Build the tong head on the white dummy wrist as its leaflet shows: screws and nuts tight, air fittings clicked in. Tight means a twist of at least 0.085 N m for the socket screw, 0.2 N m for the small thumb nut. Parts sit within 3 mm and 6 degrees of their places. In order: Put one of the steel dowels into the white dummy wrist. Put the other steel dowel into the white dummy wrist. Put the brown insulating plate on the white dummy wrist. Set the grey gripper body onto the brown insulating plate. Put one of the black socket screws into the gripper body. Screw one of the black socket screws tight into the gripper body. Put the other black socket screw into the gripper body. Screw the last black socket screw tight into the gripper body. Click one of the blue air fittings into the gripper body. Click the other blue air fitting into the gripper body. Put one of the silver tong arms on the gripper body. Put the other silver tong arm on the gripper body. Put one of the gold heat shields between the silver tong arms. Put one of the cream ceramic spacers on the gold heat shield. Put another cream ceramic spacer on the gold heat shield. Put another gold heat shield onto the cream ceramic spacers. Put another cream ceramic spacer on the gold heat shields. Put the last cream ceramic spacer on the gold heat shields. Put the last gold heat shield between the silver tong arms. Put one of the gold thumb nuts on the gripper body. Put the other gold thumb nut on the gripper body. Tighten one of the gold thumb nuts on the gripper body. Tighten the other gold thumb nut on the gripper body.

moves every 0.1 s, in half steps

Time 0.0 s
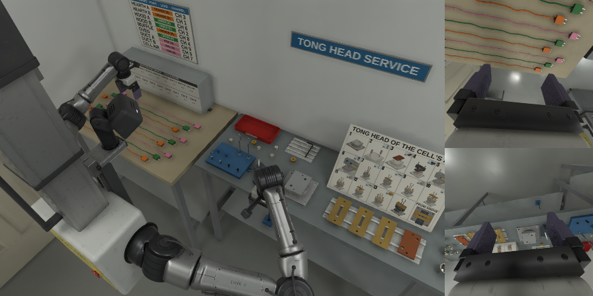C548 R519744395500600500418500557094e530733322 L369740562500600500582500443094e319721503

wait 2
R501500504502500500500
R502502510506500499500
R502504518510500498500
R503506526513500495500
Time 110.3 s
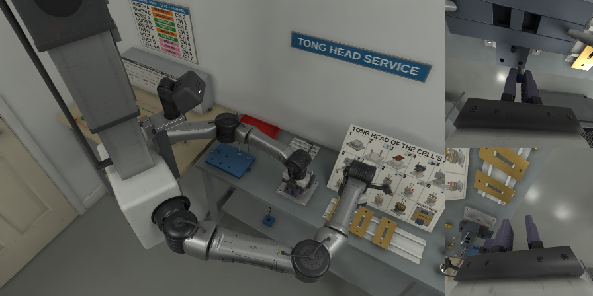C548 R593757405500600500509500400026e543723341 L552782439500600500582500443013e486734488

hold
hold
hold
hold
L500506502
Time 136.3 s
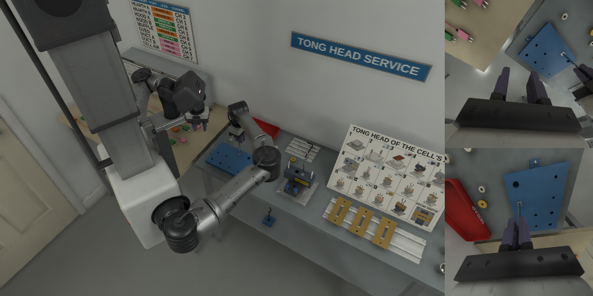C548 R499775508500600500444500417006e522724430 L455757513500600500600500491034e390722562

hold
R500496500
R500480500
R500460500
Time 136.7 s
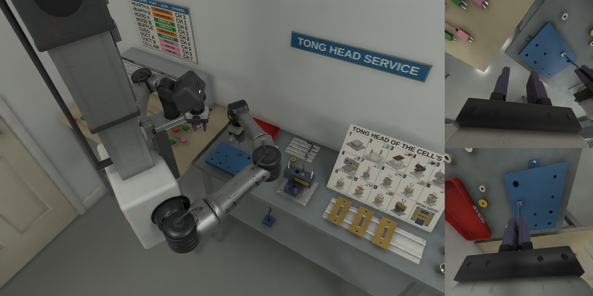C548 R499772508500600500444500417005e522723430 L454757513500600500600500491034e390722562

R502454500500496500500
R504458499500492500500
R503476497
R502490500500496500500
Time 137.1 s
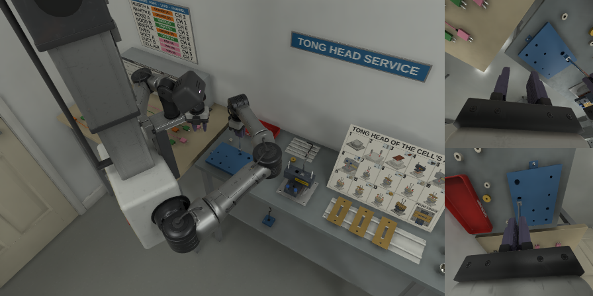C548 R499766508500600500447500415005e522718429 L455757513500600500600500491034e390722562

hold
hold
R505480495500490500500
R514460487500474500500
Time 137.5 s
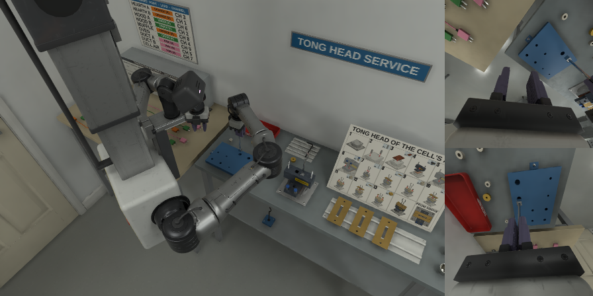C548 R500764507500600500449500414005e523718429 L454757513500600500600500491034e390722562

R528440478500456500500
R536434470500442500500
R540430467500434500500
R542434465500428500500
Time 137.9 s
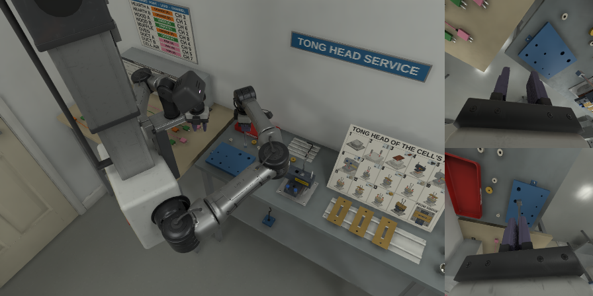C548 R506751502500600501485501401005e527711423 L455757513500600500600500491034e390722562

R542440465500426500500
R543446464500424500500
R545450464500422500500
R545454464500420500500
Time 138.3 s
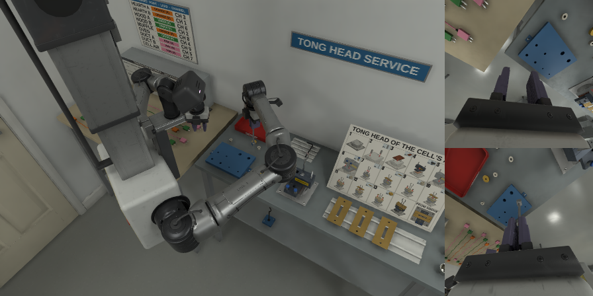C548 R516739494500600501545501411005e531706415 L455757513500600500600500491034e390722562

R547456461500420500500
R547462461500420498500
R549466461500420500500e516478460
R550470459500420500500e515468454
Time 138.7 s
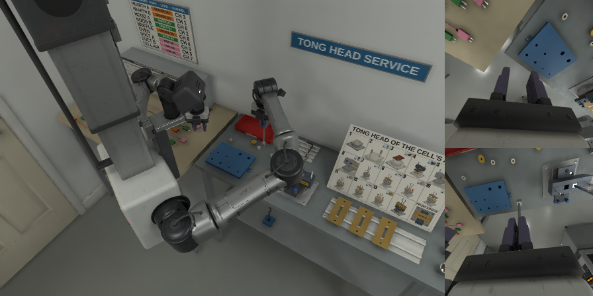C548 R525732487500600500582501443005e535702407 L455757513500600500600500491034e390722562

R554474456500420500500e515476456
R554478456500420500500e515488456
R555486453500422500500e515484454
R557494453500422500500e514486452
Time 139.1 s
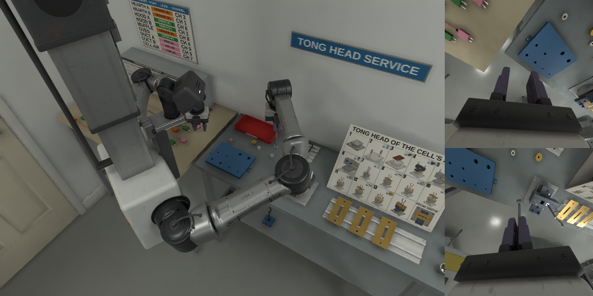C548 R538727476499600500600501502005e538698397 L454757513500600500600500491034e390722562

R559504451500422498500
R559514451500422500500
R557530451500424500500
R554544456500428500500
